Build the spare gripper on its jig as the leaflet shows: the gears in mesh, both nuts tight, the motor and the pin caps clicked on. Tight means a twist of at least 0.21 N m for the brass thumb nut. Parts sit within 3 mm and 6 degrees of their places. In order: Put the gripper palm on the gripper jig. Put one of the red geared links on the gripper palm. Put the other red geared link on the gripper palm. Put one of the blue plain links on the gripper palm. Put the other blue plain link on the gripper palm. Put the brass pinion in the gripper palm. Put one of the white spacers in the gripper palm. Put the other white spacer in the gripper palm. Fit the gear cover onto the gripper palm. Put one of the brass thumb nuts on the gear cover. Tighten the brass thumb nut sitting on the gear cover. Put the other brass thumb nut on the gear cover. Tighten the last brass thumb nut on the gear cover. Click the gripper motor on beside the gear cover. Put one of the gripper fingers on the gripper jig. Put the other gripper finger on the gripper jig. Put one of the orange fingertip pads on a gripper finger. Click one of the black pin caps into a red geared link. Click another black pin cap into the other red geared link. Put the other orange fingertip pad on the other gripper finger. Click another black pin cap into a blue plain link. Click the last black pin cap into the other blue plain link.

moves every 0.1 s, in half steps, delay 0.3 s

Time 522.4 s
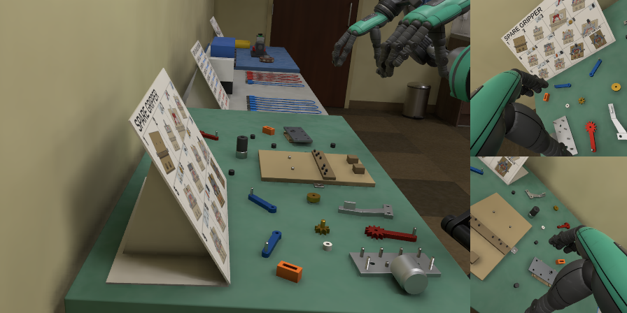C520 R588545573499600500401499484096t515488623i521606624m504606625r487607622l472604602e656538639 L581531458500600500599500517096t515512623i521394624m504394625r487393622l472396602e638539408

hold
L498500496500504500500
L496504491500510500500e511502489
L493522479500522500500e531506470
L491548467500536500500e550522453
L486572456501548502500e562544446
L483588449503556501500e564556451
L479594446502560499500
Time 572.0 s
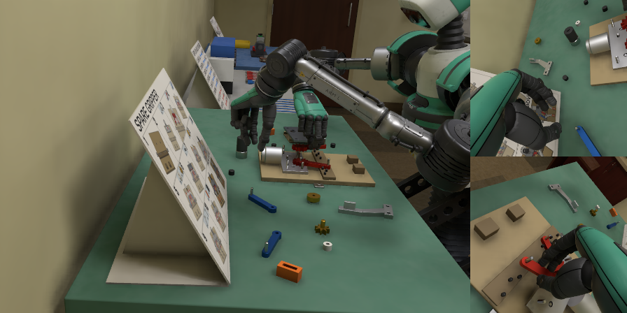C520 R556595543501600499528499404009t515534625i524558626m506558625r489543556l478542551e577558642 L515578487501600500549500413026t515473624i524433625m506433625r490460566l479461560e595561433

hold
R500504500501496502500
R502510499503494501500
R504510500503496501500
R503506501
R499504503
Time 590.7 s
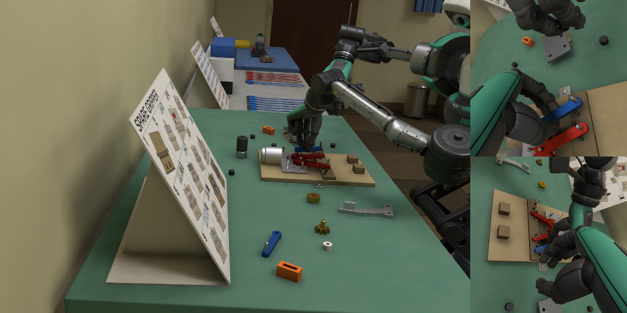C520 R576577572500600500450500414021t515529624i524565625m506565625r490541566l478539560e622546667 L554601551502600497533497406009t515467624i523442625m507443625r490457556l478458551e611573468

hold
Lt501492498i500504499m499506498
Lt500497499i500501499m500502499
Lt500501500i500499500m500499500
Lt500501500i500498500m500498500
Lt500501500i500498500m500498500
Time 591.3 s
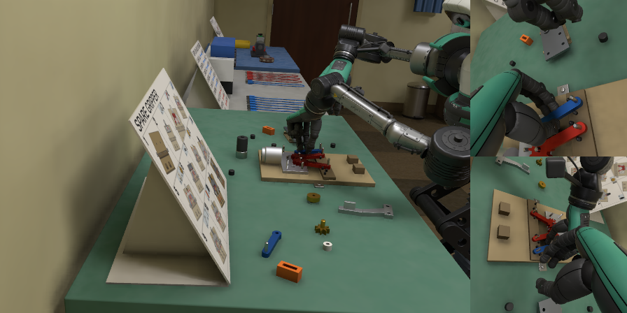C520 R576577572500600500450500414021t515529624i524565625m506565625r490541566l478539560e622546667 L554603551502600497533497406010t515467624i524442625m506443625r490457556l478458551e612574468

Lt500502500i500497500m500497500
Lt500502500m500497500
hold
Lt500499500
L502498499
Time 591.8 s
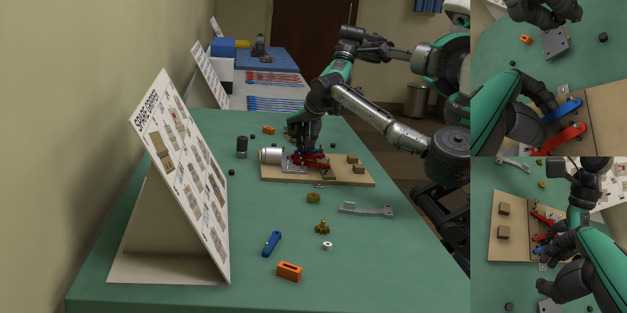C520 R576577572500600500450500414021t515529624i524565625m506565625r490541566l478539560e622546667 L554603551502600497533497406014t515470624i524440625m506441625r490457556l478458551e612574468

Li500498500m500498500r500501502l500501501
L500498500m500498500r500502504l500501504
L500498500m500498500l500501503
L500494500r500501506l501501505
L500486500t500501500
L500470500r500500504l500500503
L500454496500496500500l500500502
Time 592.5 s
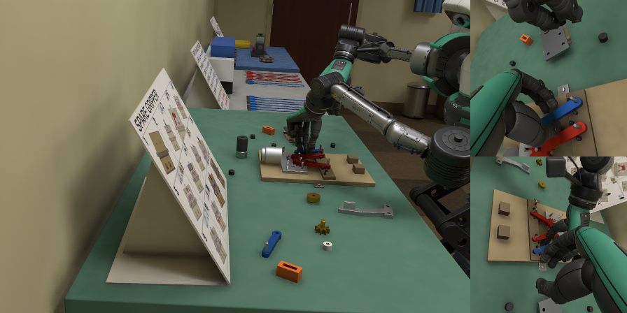C520 R576577572500600500450500414021t515529624i524565625m506565625r490541566l478539560e622546667 L554603551502600497533497406018t515470624i524436625m506436625r490459559l478459554e612574468

L492446464500488500500r500500502
L481448428500482500500
L471466395501478502500l501500501
L468486377501474502500r500501501e542482439
L465498369500472500500
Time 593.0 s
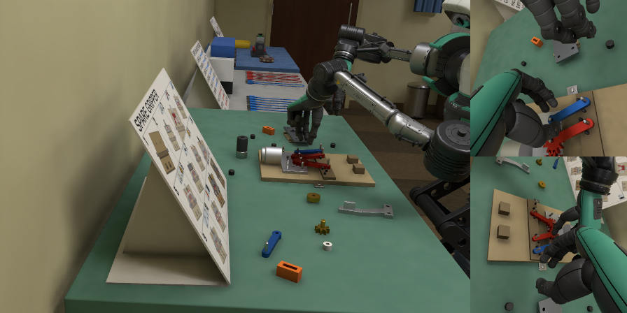C520 R576577572500600500450500414021t515529624i524565625m506565625r490541566l478539560e622546667 L553593546502600497538497408019t515471624i524436625m506436625r490459565l478460558e611570466

L464498368500472500500l500501501
L462500368500474500500
L462500368500474500500
L463500370500474500500
L465500369498472501500
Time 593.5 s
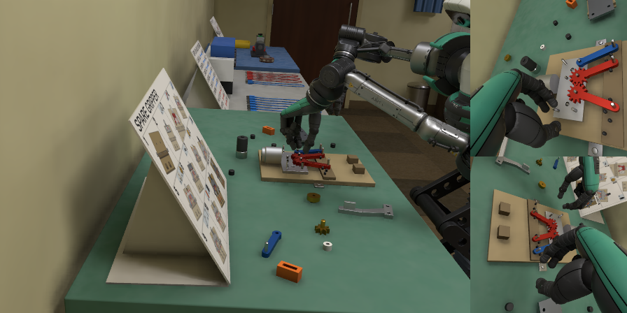C520 R576577572500600500450500414021t515529624i524565625m506565625r490541566l478539560e622546667 L544589513502600499559498419019t515471624i524436625m506436625r490460566l479461559e621566452

L465500369499472503500e519482479
L465498369499474503500
L465498369500474500500
L463500370500472500500
L464502372498472501500
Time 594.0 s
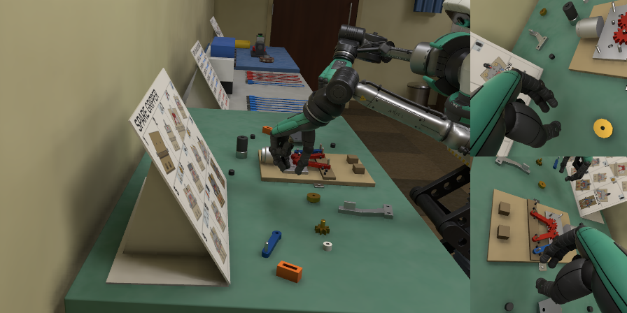C520 R576577572500600500450500414021t515529624i524565625m506565625r490541566l478539560e622546667 L534590479501600499577499436019t515471624i524436625m506436625r490460566l478461560e629563445

L465506376499474503500
L471520395498478501500
L478534420498482501500
L486540456498486501500
L493538483498490501500
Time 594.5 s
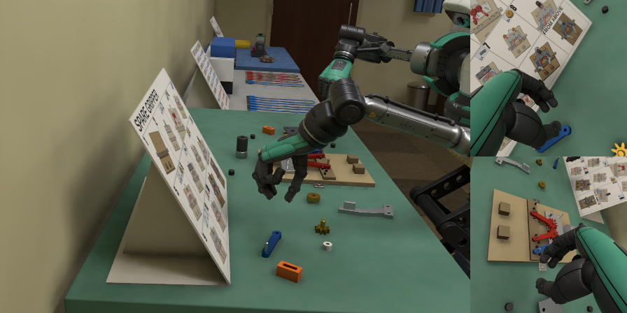C520 R576577572500600500450500414021t515529624i524565625m506565625r490541566l478539560e622546667 L525591445501600501590499456019t515471624i524436625m506436625r490460566l478461560e626560446

L497524499
hold
hold
L503520503499498503500t500503500i500497500m500497500
L506540504i500496500m500496500
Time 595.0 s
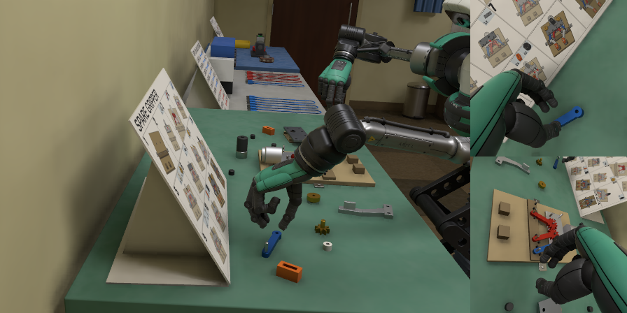C520 R576577572500600500450500414021t515529624i524565625m506565625r490541566l478539560e622546667 L523599437501600500593499464019t515471624i524436625m506436625r490460566l478461560e623561449

L506544504e516514491
L503534501500498500500
L500520500
hold
hold
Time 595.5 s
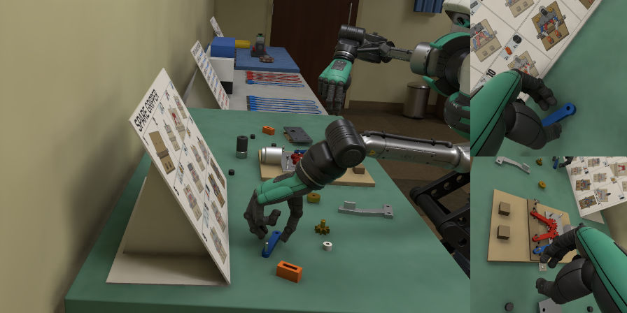C520 R576577572500600500450500414021t515529624i524565625m506565625r490541566l478539560e622546667 L524606437500600499594499465026t514473624i524433625m506432625r490460566l478461560e626564447

Lt501500500
Lt501497500i500503500m500503500
Lt501495500i500505500m500505500
hold
Lt500496500i500505500m500505500
Lt500497500i500505500m500505500
Lt500496500i500505500m500505500
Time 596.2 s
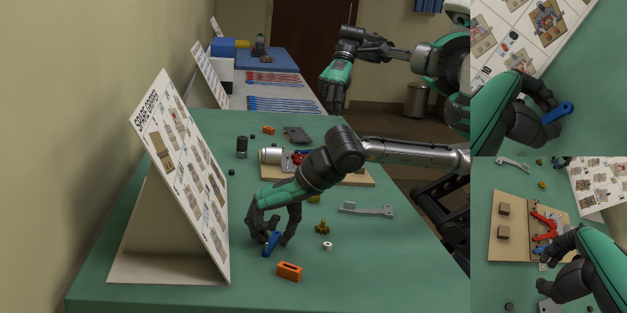C520 R576577572500600500450500414021t515529624i524565625m506565625r490541566l478539560e622546667 L524608437500600499594499466020t515471624i524436625m506436625r490460566l478461560e626564447

L500500500t500496500i500506500m500505500
Lt500501500i500506500m500505500
Lt500497499i499502499m500501499
Lt501491497i499503498m499502498r500499498l500500498
Lt502484496i499503498m499503498r500500497l501500497
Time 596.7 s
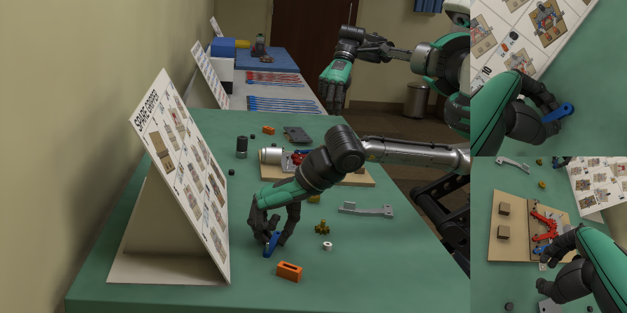C520 R576577572500600500450500414021t515529624i524565625m506565625r490541566l478539560e622546667 L524608438500600499594499466011t515469625i524442626m507442626r490460566l478461560e626564447

L500494500i499505498m500505498r500500497
L500488500t501487496i499506498r500500497l501499497
L500476500m500506497r500500497
L500468500r500500497l501499498
L500466500r500500497l500500498
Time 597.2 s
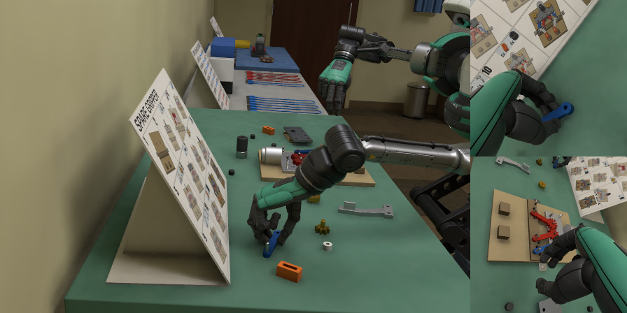C520 R576577572500600500450500414021t515529624i524565625m506565625r490541566l478539560e622546667 L524607437501600499594499466009t515466624i524442625m506442625r490460563l479461557e626564447

L501470502
L501482502r500499497l500500498
hold
hold
Lr500499499l500499499
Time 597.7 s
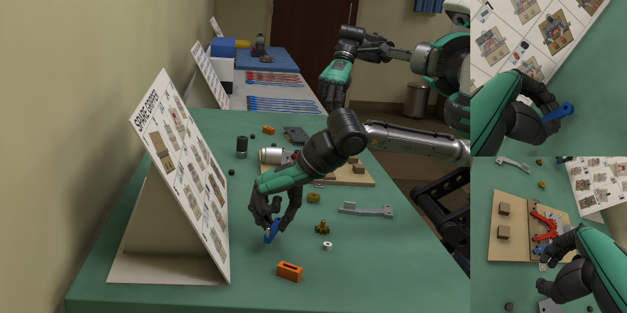C520 R576577572500600500450500414021t515529624i524565625m506565625r490541566l478539560e622546667 L524600438500600499594499466009t515467624i524442625m507442625r490460559l479460554e625562447

L501496502
L504486509500494500500
L508476520500484500500r499499499l500499499
L519478546500470500500
L530486576500458500500
L538494601500448500500
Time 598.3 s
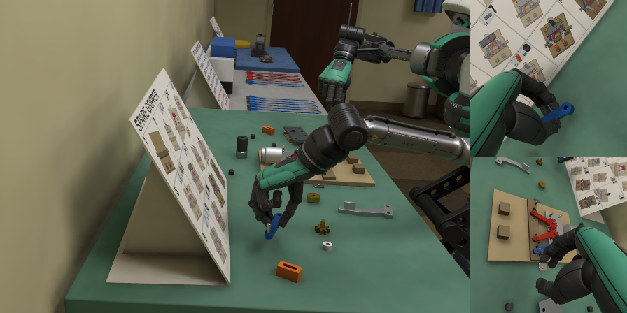C520 R576577572500600500450500414021t515529624i524565625m506565625r490541566l478539560e622546667 L524598439500600499595499469009t515467624i524442625m507442625r490459557l478459552e626562446

L543496612502440499500
L543496619502436499500
L543498619502436499500e475508517
L541498619502436499500e455512532
L540496617501436497500
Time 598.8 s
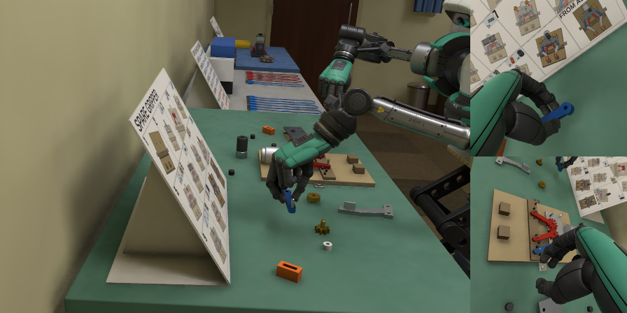C520 R576577572500600500450500414021t515529624i524565625m506565625r490541566l478539560e622546667 L533595461500600499599500512009t515467624i524442625m507442625r490458556l478458551e637562440

L542496617501436497500
L542496615499438498500
L536498602499446498500e426510577
L531498589500454496500e435460557
L526498578500460496500e442410544
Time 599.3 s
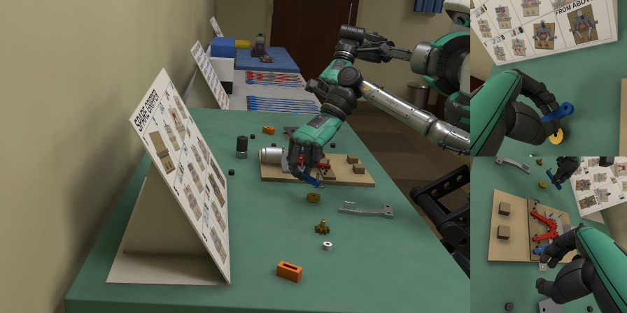C520 R576577572500600500450500414021t515529624i524565625m506565625r490541566l478539560e622546667 L544595492499600500577501564009t515467624i524442625m507442625r490458556l478458551e625566448

L526494572498460496500e448390548
L527498565498460496500e456404555
L518504549499470498500e470438547
L510510530501482497500e483472531
L505506513502492499500e492490516
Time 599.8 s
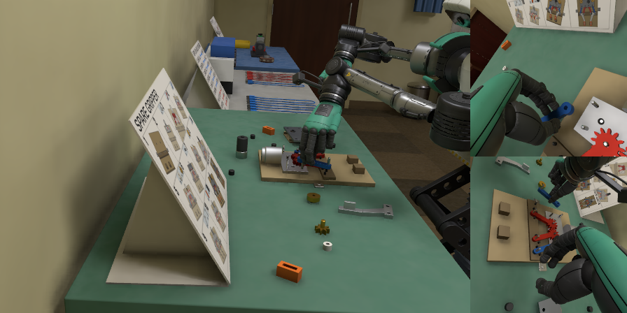C520 R576577572500600500450500414021t515529624i524565625m506565625r490541566l478539560e622546667 L551595513500600499545501589009t515467624i524442625m507442625r490458556l478458551e609554463

hold
L501498502
L501498502
hold
hold
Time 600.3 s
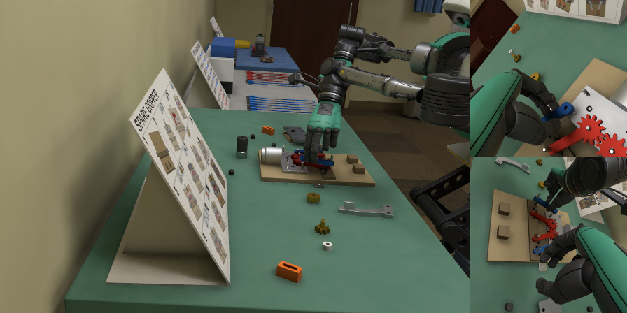C520 R576577571500600500450500414021t515529624i524565625m506565625r490541566l478539560e622546667 L553597519500600500534500594009t515467624i524442625m507442625r490458556l478458551e605546470

L501502502500496500500
L501506502500492500500
L503508501e497494508
L503508501e499486503
Le499484503
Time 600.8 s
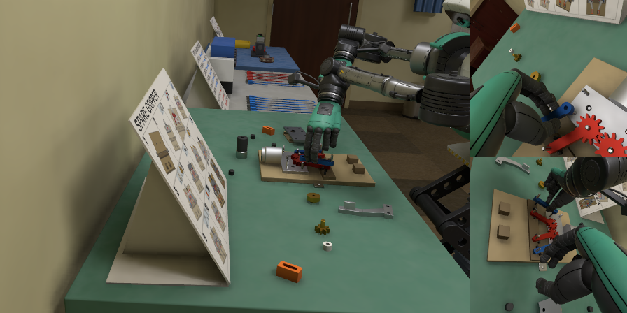C520 R576577572500600500450500414021t515529624i524565625m506565625r490541566l478539560e622546667 L553597519500600500533500594009t515467624i524442625m507442625r490458556l478458551e605546471

L501502502
L497500503e500484504
L497502499e500484504
Le501484502
R500500500 L501502497
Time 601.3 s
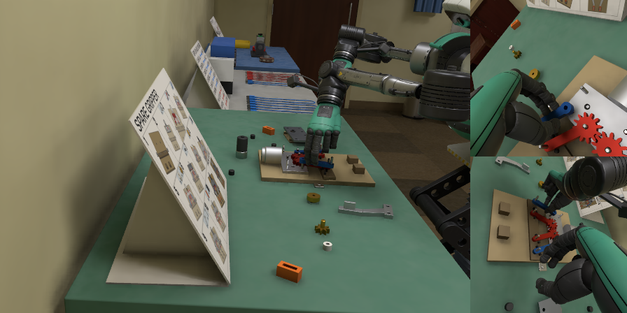C520 R576577572500600500450500414021t515529624i524565625m506565625r490541566l478539560e622546667 L553598520500600500531500595009t515467624i524442625m507442625r490458556l478458551e605544472

L502500499e501486502
L504502498e501484502
L503500501e500484504
L501502502e498492505
Le500490504
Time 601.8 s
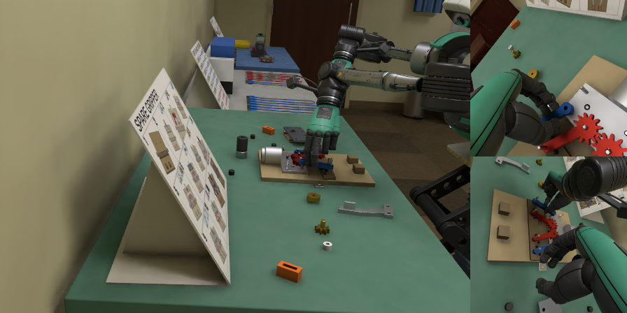C520 R576577572500600500450500414021t515529624i524565625m506565625r490541566l478539560e622546667 L553599519500600500531500595009t515467624i524443625m507442625r490458556l478458551e605540472

hold
hold
hold
L500506500
L500512500e498496505
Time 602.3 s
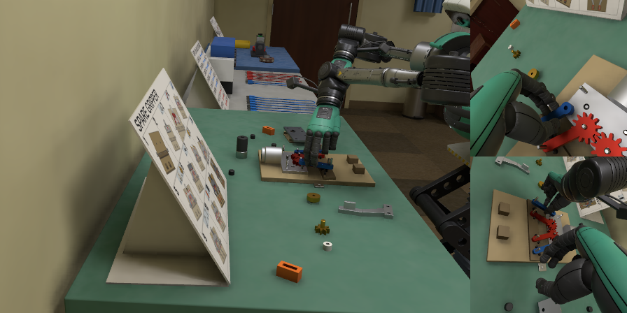C520 R576577572500600500450500414021t515529624i524565625m506565625r490541566l478539560e622545667 L553599520500600500531500595009t515467624i524442625m507442625r490458556l478458551e605537473

L500516500e497494508
L500514500498500501500e499490507
hold
hold
L502502499
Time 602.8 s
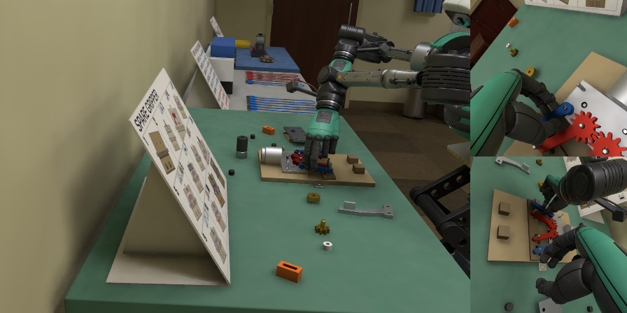C520 R576577572500600500450500414021t515529624i524565625m506565625r490541566l478539560e622546667 L553602520500600500531500595009t515467624i524442625m507442625r490458556l478458551e605537473

hold
Lt502491498i499505498m499505498r500499500
Lt501497499i499502499m500502499
Lt500501500i500499500m500499500r500501500
Lt500501500i500498500m500498500r500501500
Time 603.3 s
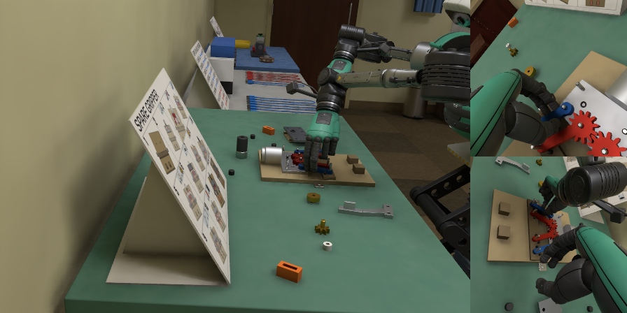C520 R576577572500600500450500414021t515529624i524565625m506565625r490541566l478539560e622546667 L553602520500600499531501595009t515467624i524443625m507442625r490458556l478458551e605536474

L500500500t500501500i500497500m500498500
Lt500502500i500497500m500497500
Lt500503500i500496501
Lt500502500
Lt500500499m500499500
Lt500499500
hold
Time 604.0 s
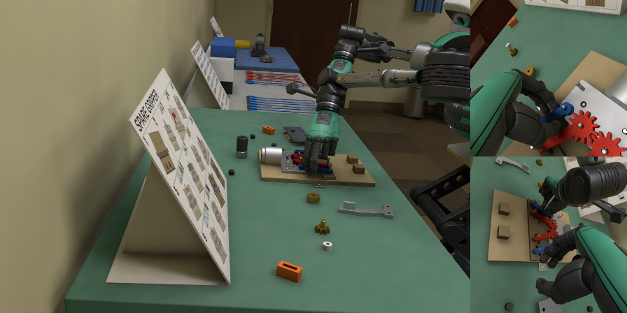C520 R576577572500600500450500414021t515529624i524565625m506565625r490541566l478539560e622546667 L553603520500600499531501595016t515470624i524440625m506438625r490458556l478458551e605536474

Li500499499m500499500r500501502l500501501
L500496500r500501506l501502505
L500492500m500499500l500501504
L502486499t500501500i500499500l500501503e503482501
L502474499r500500502l501502503e505470502
L500460500r500500502l501501503e506466504
L501444502r500500502e510454504
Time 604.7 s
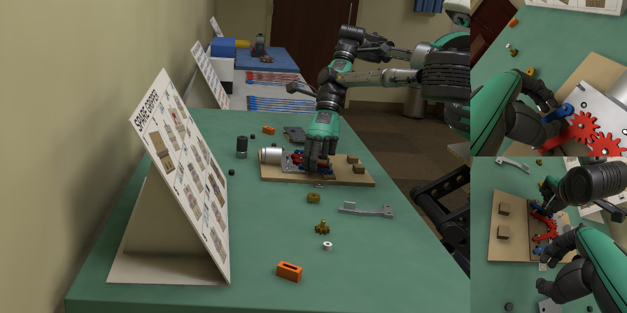C520 R576577572500600500450500414021t515529624i524565625m506565625r490541566l478539560e622546667 L553602519500600499531501595018t515470624i524437625m506437625r490459562l478460555e605536474

Re500498500 L500436500r500500502l500500502e513448505
L500442500r500500502e516448506
L502458499l500500501e512460508
L502476499e508474508
L500492500e503490503
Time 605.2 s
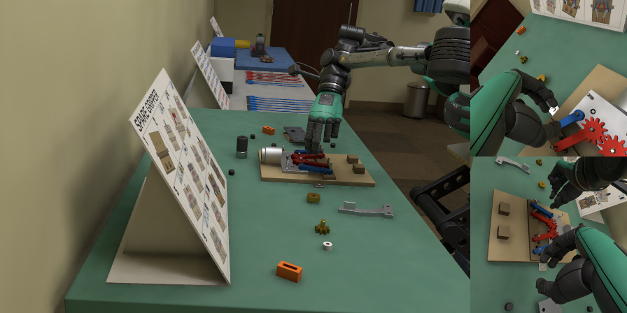C520 R576577572500600500450500414021t515529624i524565625m506565625r490541566l478539560e622546667 L553589520500600499531501595019t515471624i524436625m506436625r490459565l478461559e607526475

hold
hold
hold
Lt500504501i500494502m499503498
Lt500517503i498480503m499515486
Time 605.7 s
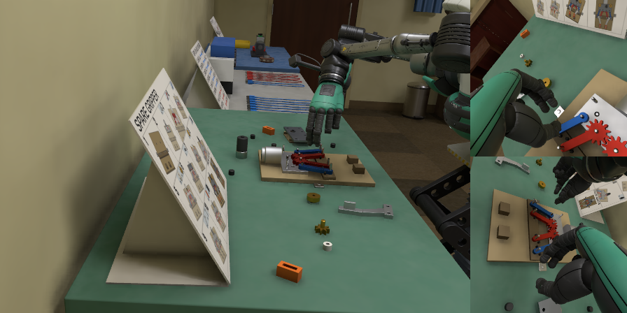C520 R576577572500600500450500414021t515529624i524565625m506565625r490541566l478539560e622545667 L553585519500600499531501595019t515471624i524436625m506436625r490459566l478461559e609520476

Lt500531501i495468501m499518469
Lt500535498i495467497m500515458
Lt500526496i494478495m501505466
Li495490497m501500483
Lm500500493
hold
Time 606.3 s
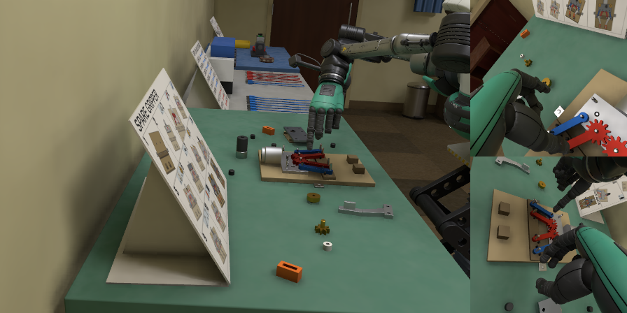C520 R576577572500600500450500414021t515529624i524565625m506565625r490541566l478539560e622545667 L553585520500600499531501595060t515504625i519400626m505457586r490459566l478461559e609520476

Lt500493502i500502501
L501492493500508500500t500487501i500506501
L499488483500518500500t500485501i500512501
L497492467500532500500t500489500i500513501
L497500451500546500500t500490500i500512500
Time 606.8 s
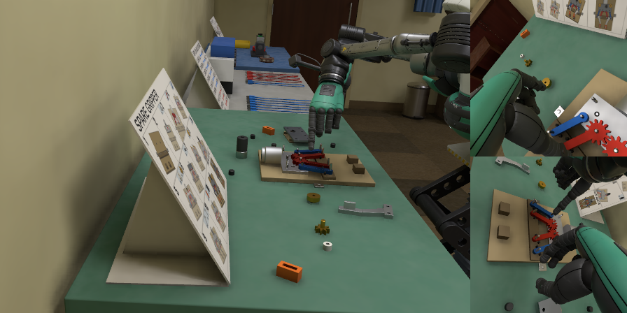C520 R576577572500600500450500414021t515529624i524565625m506565625r490541566l478539560e622545667 L553585519500600499532501595067t515509624i515397624m506457574r490459566l478461559e609520476

L497504441502556499500t500488500i500511500
L496506434500562500500t500487500i500510500
L496508432500566500500t500489500i500511500e570524412
L496508432500566500500t500491500i500511500e577530416
L496506432500566500500t500491500i500512500e582540420
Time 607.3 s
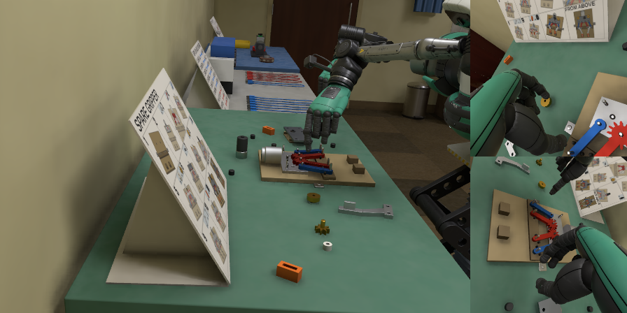C520 R576577572500600500450500414021t515529624i524565625m506565625r490541566l478539560e622545667 L552584508500600500565500576037t515488625i515417626m506457574r490459566l478461559e616521462

L496508432500566500500t500491500i500506500e580546432
L497508432500568500500t500497500i499506500e578548443
L497510432502568499500t500499500i500502500e572548455
L493506431503566501500t500496499i500507499
L493506431501566502500t500498500i500503500
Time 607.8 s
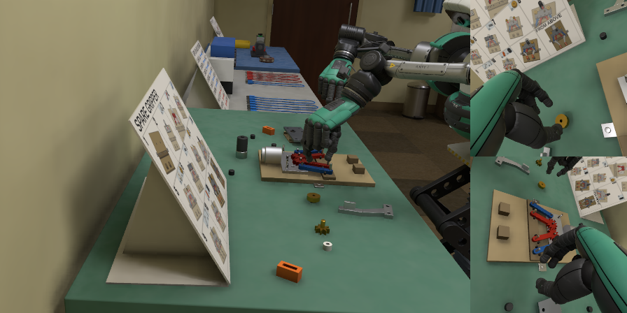C520 R576577572500600500450500414021t515529624i524565625m506565625r490541566l478539560e622545667 L551587491501600499597499526015t515474625i515431626m506457574r490459566l478461559e636529441

L496508432500566500500t500496499i500506499
L496508432500568500500t500500501i500499500
L496510432500568500500t500501500
L496510432500566500500t500501500
L495508435500566500500
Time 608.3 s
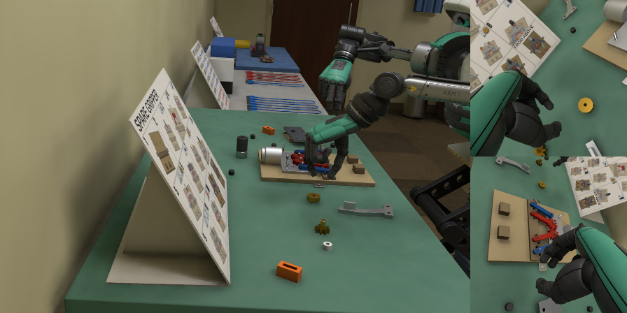C520 R576577572500600500450500414021t515529624i524565625m506565625r490541566l478539560e622545667 L550589473501600500594499466009t515471624i515437625m506457574r490459566l478461559e650539433

L494510440500564500500
L495512448501556502500e451492518
L496514458501546502500
L498516475500532500500
L500522489500520500500
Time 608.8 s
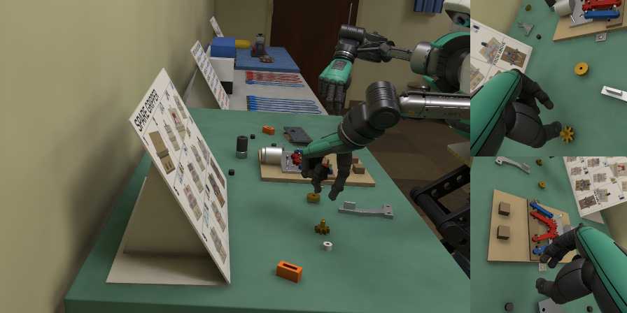C520 R576577572500600500450500414021t515529624i524565625m506565625r490541566l478539560e622545667 L549592456501600500560499420011t515472624i516435625m506457574r490459566l478461559e644541435

L500516496
hold
hold
hold
L502518499499502498500
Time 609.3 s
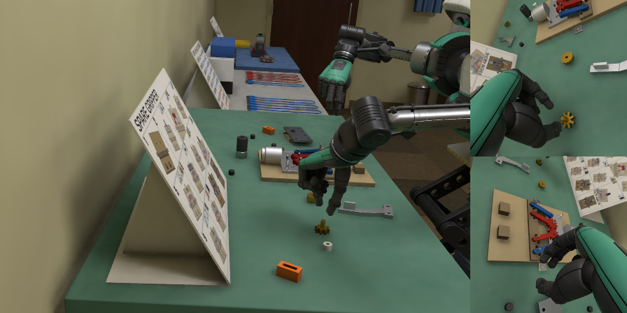C520 R576577572500600500450500414021t515529624i524565625m506565625r490541566l478539560e622545667 L549596451501600500542500409011t515472624i516435625m506457574r490459566l478461559e637541438

L503538501
L503544501
L502534499
L500518500
L501506502
hold
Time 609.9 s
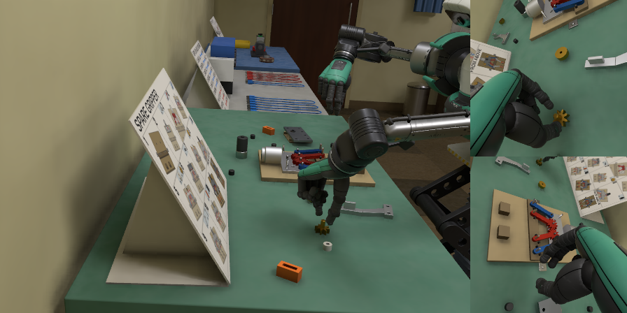C520 R576577572500600500450500414021t515529624i524565625m506565625r490541566l478539560e622545667 L549602451502600500541499409011t515472624i516435625m506457574r490459566l478461559e636543438

hold
Lt500497500i500503500
Lt500495500i500505500
Lt500495500i500505500
Lt500496500i500505500
Lt500496500i500505500
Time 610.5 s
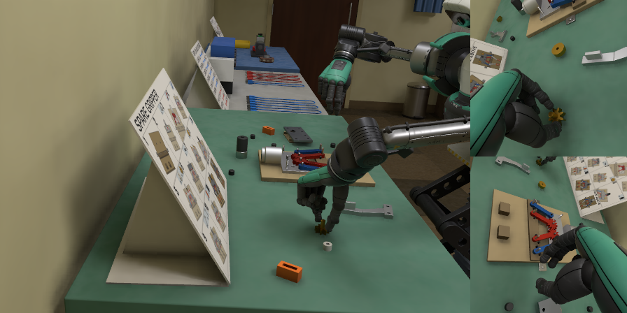C520 R576577572500600500450500414021t515529624i524565625m506565625r490541566l478539560e622545667 L549605451501600500541499409010t515471624i516436625m506457574r490459566l478461559e636543438

Lt500496500i501505500
Lt500496500i501506500
Lt500498499i500503499
Lt500494498i501508497m500500499r500500499l501499499
Lt501489496i502512495m501500497r500500497l501499497
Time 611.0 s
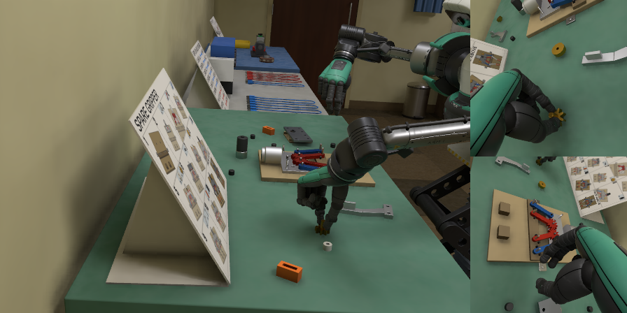C520 R576577572500600500450500414021t515529624i524565625m506565625r490541566l478539560e622545667 L549605451501600500541499409000t515465624i516443626m506457574r490459566l478461559e636543438

Lt501487495i502512495
Lt501486495i502512495m500500497r500500497l501500497
Lm500500497r500500497
Lt502488496i502513495m500500497l500500498
Lm500500497r500500497l500500498
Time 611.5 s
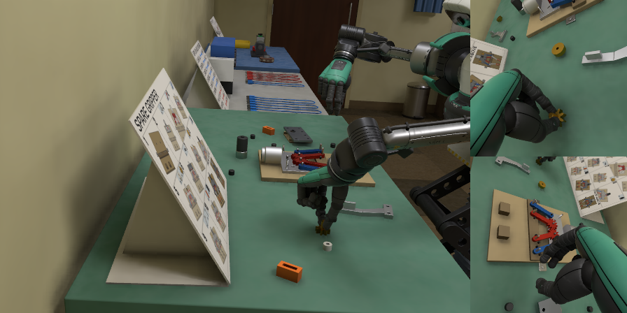C520 R576577572500600500450500414021t515529624i524565625m506565625r490541566l478539560e622545667 L549605451501600500541499409000t515464624i516445625m506457572r490459563l479460557e636543438

hold
Lm500500497r500499497l500499498
hold
L500498500
L500494500m500500497r500499498l500499499
